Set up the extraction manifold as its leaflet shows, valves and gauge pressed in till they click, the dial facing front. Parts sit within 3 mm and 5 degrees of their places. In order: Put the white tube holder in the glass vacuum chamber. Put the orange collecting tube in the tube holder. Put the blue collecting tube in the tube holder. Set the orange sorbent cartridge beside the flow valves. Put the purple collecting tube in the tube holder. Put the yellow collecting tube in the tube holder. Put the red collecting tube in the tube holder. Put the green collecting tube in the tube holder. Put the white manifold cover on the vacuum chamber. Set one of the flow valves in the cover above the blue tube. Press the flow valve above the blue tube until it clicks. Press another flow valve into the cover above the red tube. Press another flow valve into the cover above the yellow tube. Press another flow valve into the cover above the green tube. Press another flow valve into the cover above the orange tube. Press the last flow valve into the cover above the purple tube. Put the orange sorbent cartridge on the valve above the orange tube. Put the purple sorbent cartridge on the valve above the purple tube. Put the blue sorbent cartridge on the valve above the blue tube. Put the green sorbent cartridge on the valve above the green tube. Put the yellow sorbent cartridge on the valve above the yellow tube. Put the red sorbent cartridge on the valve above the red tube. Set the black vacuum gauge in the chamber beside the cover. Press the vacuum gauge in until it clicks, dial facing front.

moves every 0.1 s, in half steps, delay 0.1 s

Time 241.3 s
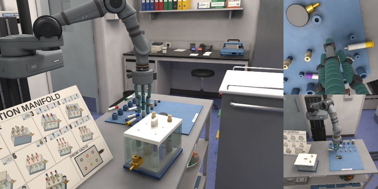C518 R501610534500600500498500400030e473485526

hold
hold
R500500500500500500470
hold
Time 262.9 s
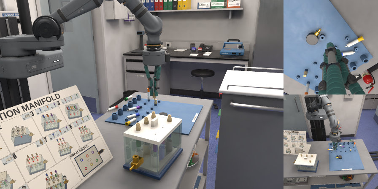C518 R514584519500600500461500408011e469472514

R505484398
R503486398
R503484398
R503484396
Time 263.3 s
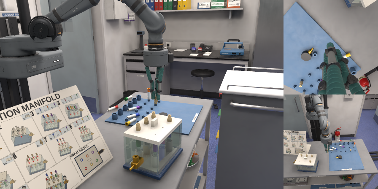C518 R515581497500600500461500408011e468470499

R505484396
R505486398
R505484398
R503484396
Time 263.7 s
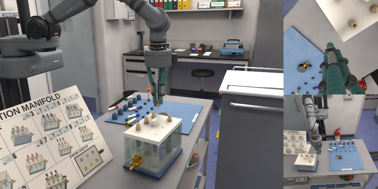C518 R515577477500600500461500408011e466472485

R503484398
R503486396
R505488402
R505508424
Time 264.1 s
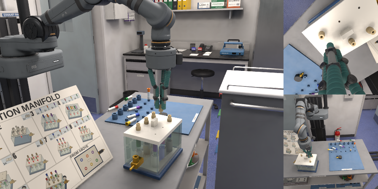C518 R516573451500600500461500408011e465478472

R502526452498498500500
R502524476
hold
hold
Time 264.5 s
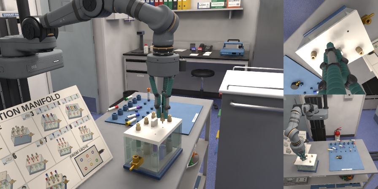C518 R516577439500600500462500407011e466487465

hold
hold
R502506502502500500500
R500514502
